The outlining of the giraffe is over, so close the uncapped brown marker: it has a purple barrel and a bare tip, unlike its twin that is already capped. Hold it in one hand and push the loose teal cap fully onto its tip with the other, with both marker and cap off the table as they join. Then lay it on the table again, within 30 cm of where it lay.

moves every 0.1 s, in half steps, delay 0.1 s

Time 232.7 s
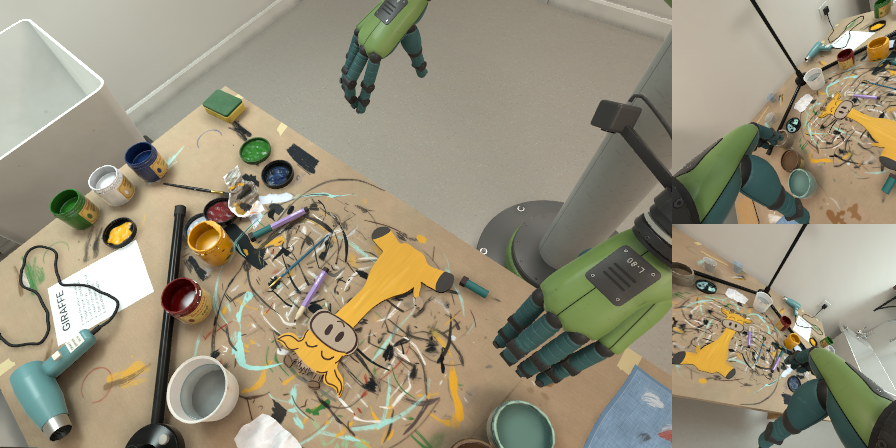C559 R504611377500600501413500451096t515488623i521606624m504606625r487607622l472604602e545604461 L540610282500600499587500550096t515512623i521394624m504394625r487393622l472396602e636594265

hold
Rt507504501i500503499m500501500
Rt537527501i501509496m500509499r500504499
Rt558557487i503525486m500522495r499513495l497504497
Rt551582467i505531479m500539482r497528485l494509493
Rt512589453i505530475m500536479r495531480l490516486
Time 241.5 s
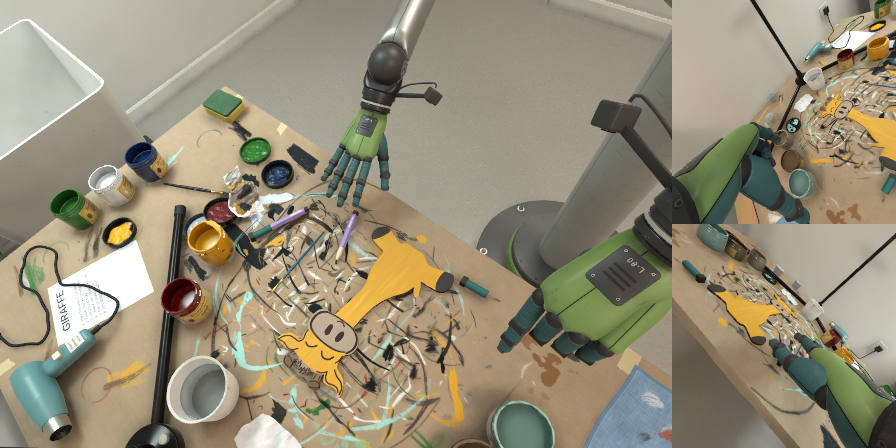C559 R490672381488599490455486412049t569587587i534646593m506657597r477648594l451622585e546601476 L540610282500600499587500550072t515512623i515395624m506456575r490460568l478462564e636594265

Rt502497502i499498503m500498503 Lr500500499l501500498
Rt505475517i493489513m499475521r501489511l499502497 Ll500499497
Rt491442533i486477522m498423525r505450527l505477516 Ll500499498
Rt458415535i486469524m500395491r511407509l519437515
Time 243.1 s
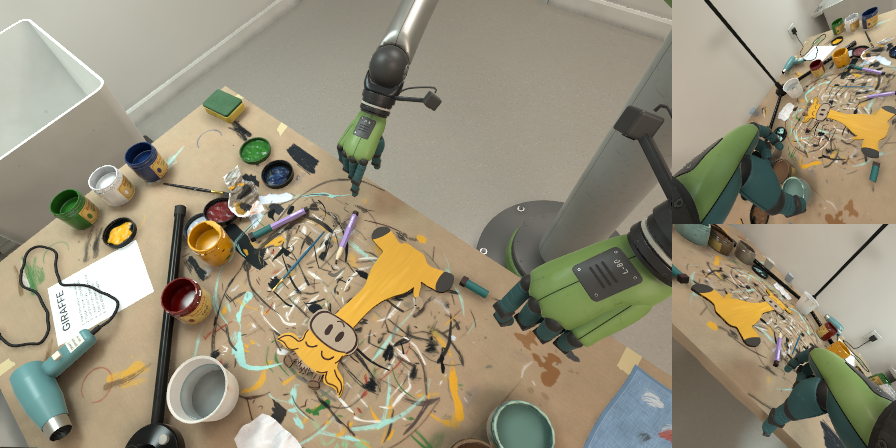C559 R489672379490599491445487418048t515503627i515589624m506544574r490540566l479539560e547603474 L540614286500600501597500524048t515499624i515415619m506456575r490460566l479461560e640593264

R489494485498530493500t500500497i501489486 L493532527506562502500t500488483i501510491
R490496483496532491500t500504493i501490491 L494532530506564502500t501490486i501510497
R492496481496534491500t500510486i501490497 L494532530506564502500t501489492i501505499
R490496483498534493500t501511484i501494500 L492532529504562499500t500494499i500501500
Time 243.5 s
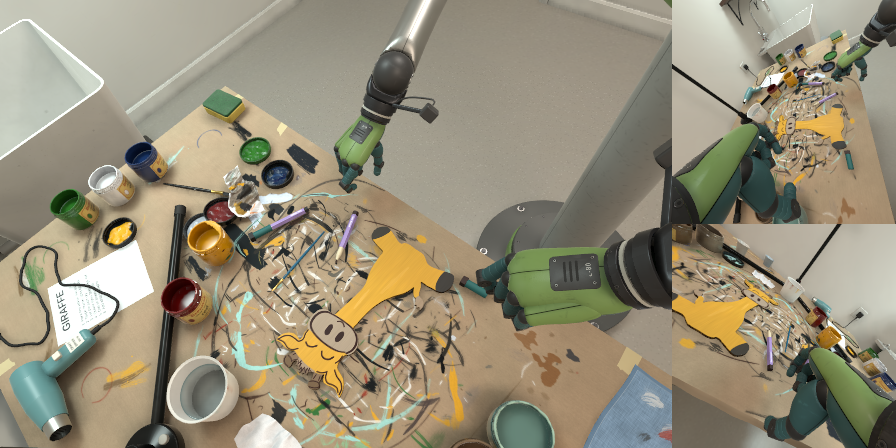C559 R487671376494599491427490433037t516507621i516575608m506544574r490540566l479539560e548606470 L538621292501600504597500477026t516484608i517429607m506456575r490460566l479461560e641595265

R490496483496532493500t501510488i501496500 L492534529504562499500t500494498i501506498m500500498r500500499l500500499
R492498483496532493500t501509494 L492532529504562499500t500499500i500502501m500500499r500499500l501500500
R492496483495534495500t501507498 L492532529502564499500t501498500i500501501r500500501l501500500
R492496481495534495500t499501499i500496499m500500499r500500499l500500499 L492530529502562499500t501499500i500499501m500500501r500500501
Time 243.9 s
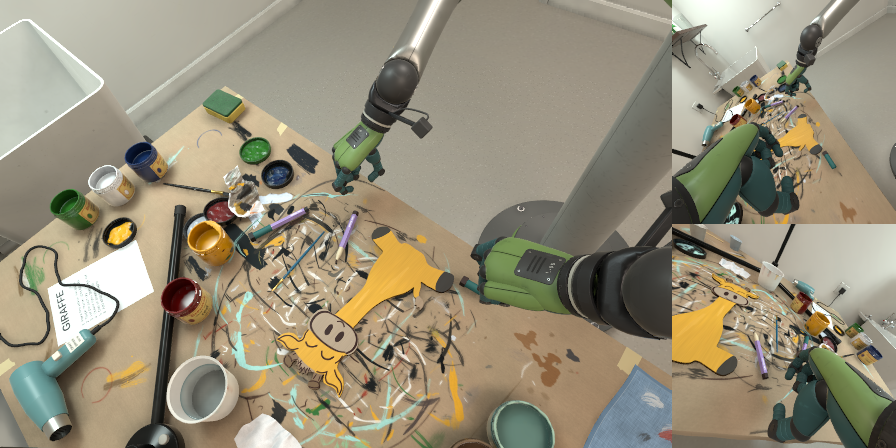C559 R485670372497599488412492453021t517520607i517569608m506544574r490540566l479539560e549610464 L537628299505600506576500435018t516477606i517432607m506457573r490460566l479461559e633600268

R490498483493532494500t499496500i499500500m501500500r501500500 L492532531503562497500t501494498i501505498m500500499r500500499l500500499
R490496483493532494500t500502500e502504468 L492532529501562496500t500498500i500499500m500500501r499500500l499500500
R492496483493534494500t500503499i500498499 L492532529501562496500r499500500
R492496481493534496500t501500500i500501500r499500500l500500501 L492532531501564496500i499497501m500500501r500500501
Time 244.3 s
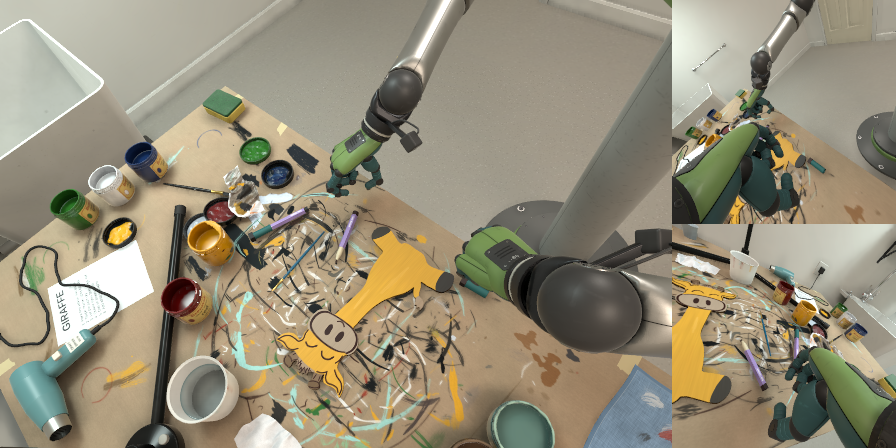C559 R483669368498599484403495477020t516521607i517569608m507544574r491540566l479539559e550612457 L536635305510599504539500408014t517474606i518433607m506457574r490460566l479461559e620605274

R491498485495532497500t501502500m499500500r499500500 L492532531501562496500t500501500l501500500
R492498483493532496500 L492532531499562496500l501500500
R492498483492534498500t500503500 L492534531499564496500e434486530
R492500483492534498500 L494534531499562496500e437470521
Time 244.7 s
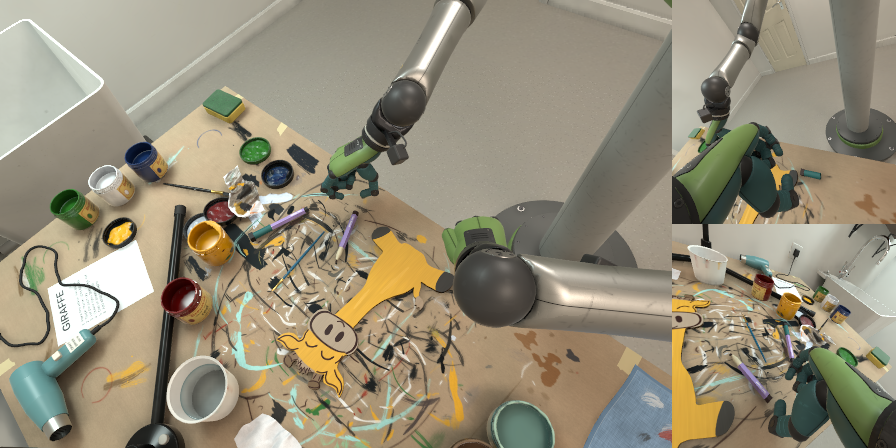C559 R482669364497598479400497502018t517524607i517569608m506544574r490540566l478539560e552614449 L534643312514599499493500400016t517475606i517431608m506457574r490460566l479461560e605607281

R492500483492532498500 L494542530499562496500e439464521
R494502484492530498500 L494556530499562498500e440476532
R493502486494530498500 L495572528499554498500e447490538
R495506486494526498500 L495588517498534499500e465508538
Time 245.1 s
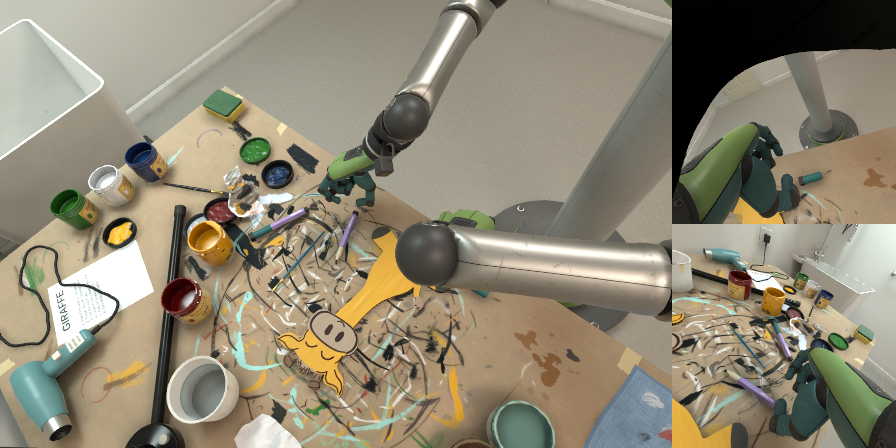C559 R480669361492596474403499526017t517524606i517569608m506544574r490540566l478539560e554614440 L533653318514599492448500415016t517475606i517431608m506457574r490460566l479461560e592601287

R497512489496518501500e498490475 L498590506498516499500
R499520496498510501500e495488488 L501576502
R500518500e497492495 L499552502
L500524500
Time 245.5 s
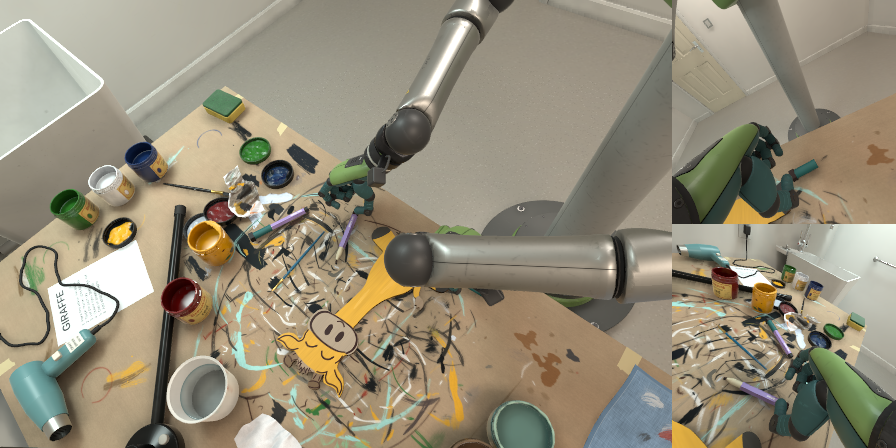C559 R479672359489596473407500537017t517524606i517569608m506544574r490540566l478539560e554612434 L533671319514598489439500421016t517475606i517431608m506457574r490460566l479461560e586604295

R500502500
L500500500
hold
R500504500 L500504500
R503516503500498500500e495496503 L504516499
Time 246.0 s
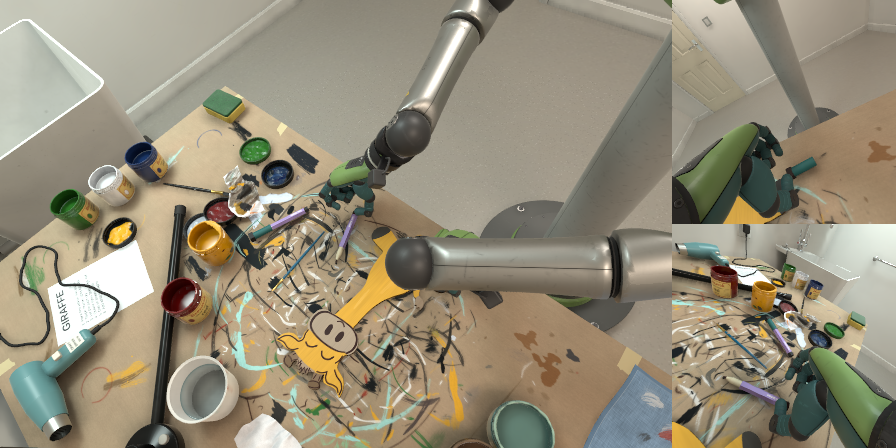C559 R479672359489596473407500537017t517524606i517569608m506544574r490540566l478539560e554612434 L533672320514598489439500421016t517475606i517431608m506457574r490460566l479461560e586605296

R507528504e493494504 L506528500
R505536505500498500500e495494503 L507536498500498500500
R505538503e497494497 L506538500
R504534501e498494491 L504534499
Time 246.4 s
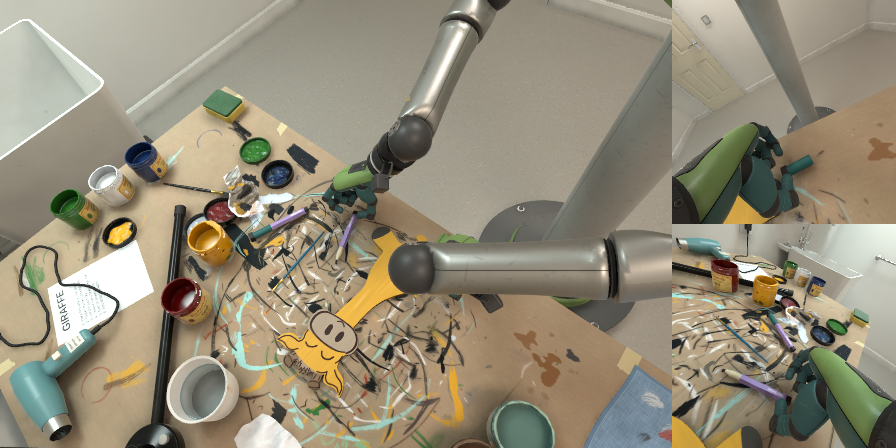C559 R480678360489596473407500536017t517524606i517569608m506544574r490540566l478539560e553611435 L533678319514598489439500420016t517475606i517431608m506457574r490460566l479461560e586607297

R502528501e499494487 L500528500
R500522500 L500522500
R499518502 L501520498
Rt500499501
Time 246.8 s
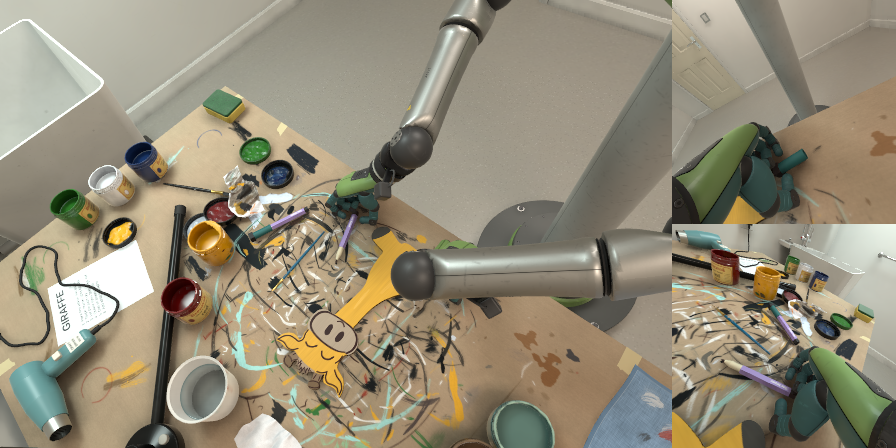C559 R480683360489595472406500535017t517524606i517569607m506544574r490540566l478539560e553610433 L534682320514599490440500420016t518475606i517431607m506456572r490460566l479461560e586608300

Rt500502500i500498500r500500499l501500499 Lt498500501m500500503
R499518502502500499500t500504500i500496499m501500497r500500497l501500497 Li500499501
Rt500505500
R501516502m500500497r500500497l501500497 Lt497501502m500500504
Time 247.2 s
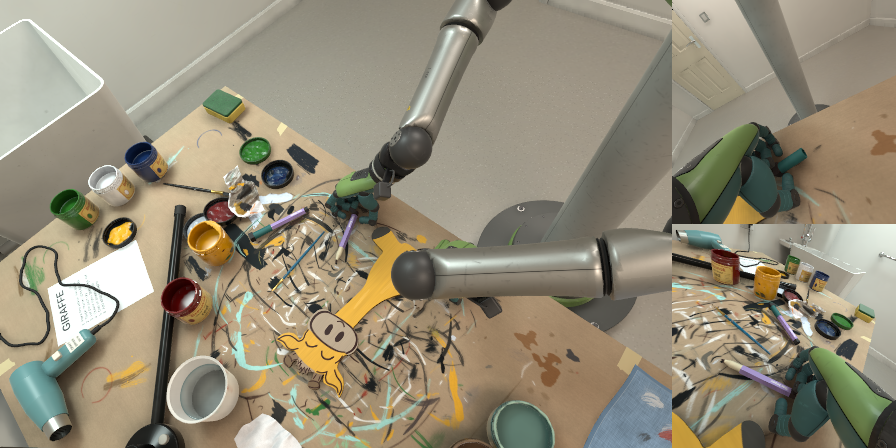C559 R480683360489595472406500535016t517525605i517568606m506544573r490540565l479539559e553610432 L534683320513599489440500420016t519475606i517431607m506456572r490460566l479461560e586608300

R501512502t500505500i500496499m500500497r500500497l501501497 L503516497t498496501i500503501m500500503
R504506501t500507499i501494498m500500497 L501508496t499496501i500504501m500500502
R504500501t500508499i501493499m500500497r500500497l500500498 L499502496
Rt501507499i501494499m500500497r500501497l500500498 L499502496t500497500i501505500
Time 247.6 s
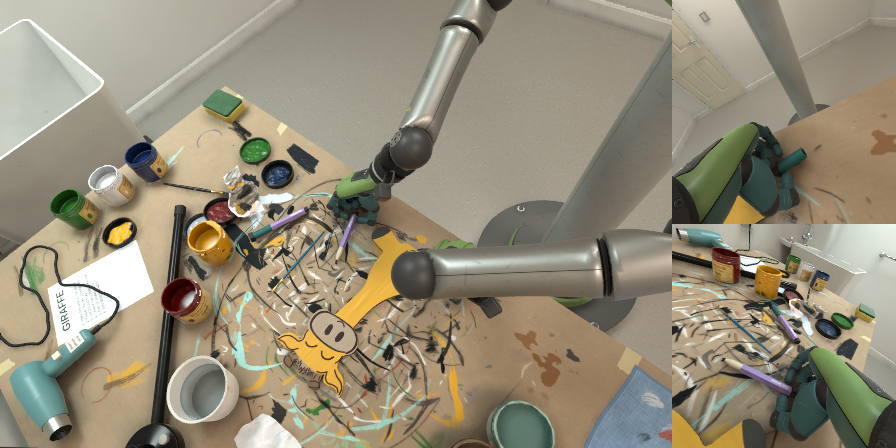C559 R481683360490596473406500535009t518530604i518563605m506544569r490540561l479540555e553610433 L533682320513599489440500420013t518473606i517433608m506456573r490460566l479461560e586608299

Rt501505500i501496500m500500497l500500498 Li501505500
Rt500503500i500497500m500500497r500501497l500501498 Lt500498500i501505500
Rt500500501i500499501r500501498 Lt499503500i500505500
Rm500501499r500501499l500501499 Li500505500
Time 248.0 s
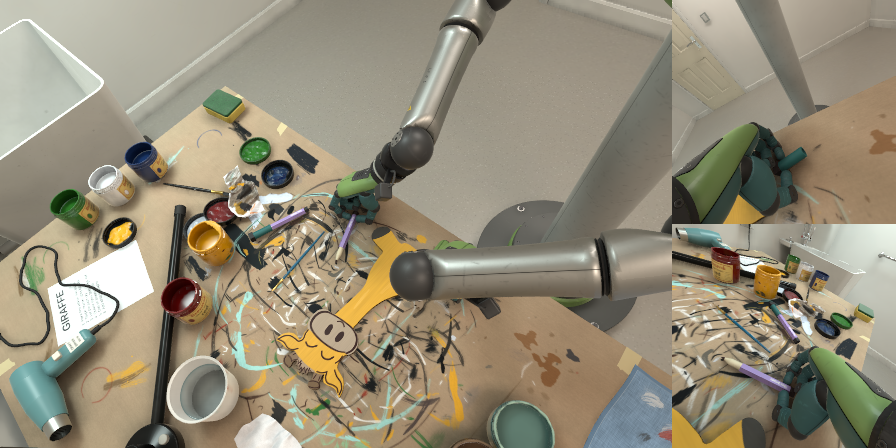C559 R481683360490596473406500535002t518535604i519559605m506544565r490541558l479540553e553610433 L533682319514598489440500420008t518470606i518439608m506456573r490460566l479461560e586608300

Rt500501500i500498500m500501501l500501500 Li500505500
Rt500502500i500497500m500500502r500500501l500500501 Lt500501500i501505500
Rr500500502l500500502 Lt500498500i500501499r500500499
Rm500500502r500500502 Lt501495498i501504497m500500499r500500498l500500498
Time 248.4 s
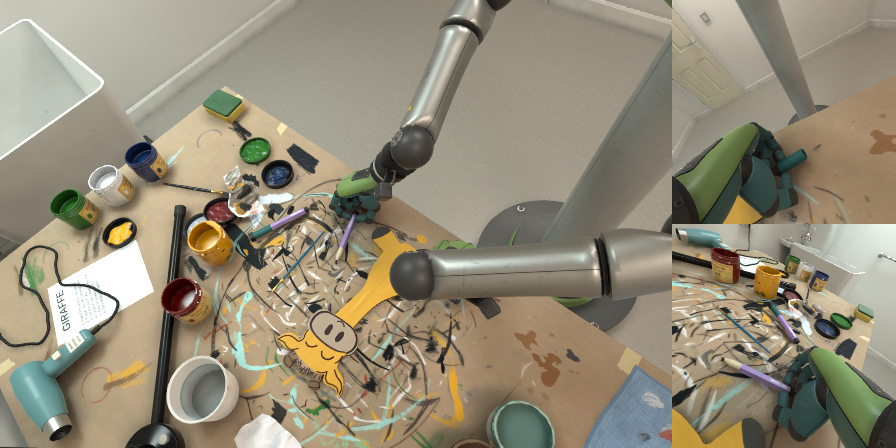C559 R481683360490596473406500535002t518535605i518559606m506544565r490542557l478541552e553610433 L533682319514598489440500420008t517473606i519444608m506456573r490460566l479461560e586608300

Rm500500502r500500502l501500502 Lt501491497i501506495m500500497r500500497
Rm500500502 Lt501492497i502507496r500500497l501500497
Rr500500501 Lt500492497i501509496m500500497r500500497
R500502500m500500501r500500501 L500496500m500500497r500500497l501499497
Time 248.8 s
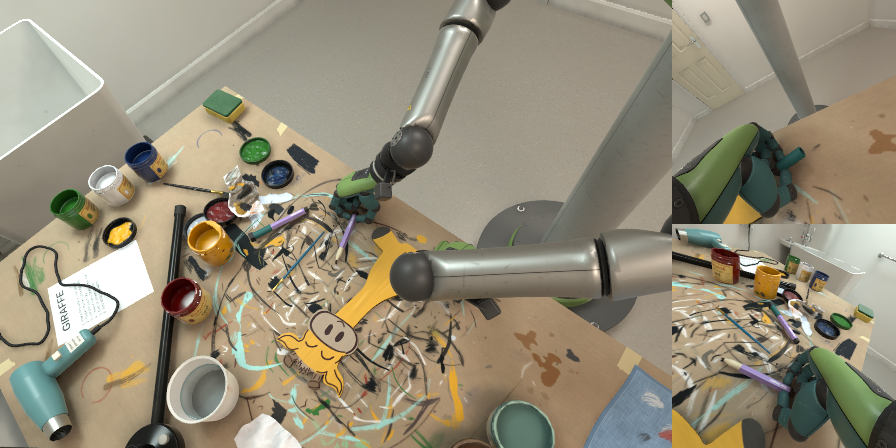C559 R481683360490596473406500535002t518535605i518559606m506544567r490542560l479541554e553610433 L533682319514598489440500420003t518468606i519444607m506456571r490460564l479461558e586608300

R500498500m500500501l500499501 L500482500502496501500t500496498i501508496m500500497r500500497
R500492500t500503499 L500466500502492499500t500498499i502508497m500500497r500500497l500500498
R500486500500498500500i501497499m500500501r500499501 L501448498502488499500i502508496m500500497r500500497l500500498
R500484500t500503499i501497499 L498430499504484499500m500500497l500500498
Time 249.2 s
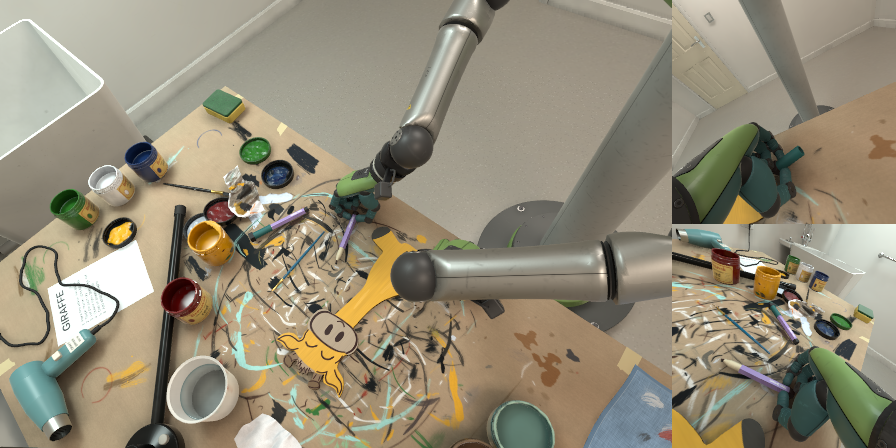C559 R481682360490596473406500535001t518535605i518558607m506544568r490541561l479540555e552610434 L534679319515598491442501419002t518467606i519444608m506456567r490460560l479460555e587607297

R500478500t500504499i501496498m500500499r500500499l500501499 L495412495509476498500t499498498m500500497r500499498l500499498
R501474498t500505498i500495498m500500497r500501497l500501498 L489414493511464497500t499496497i501510494m500499498
R498472499500498500500 L480436491515452498500t499495496i501511493r500499499l500499499e523484467
R500468500t500505498m500500497r499501497l500501498 L471462491517442498500t500494496i501512492m500499499r499499499l500499499
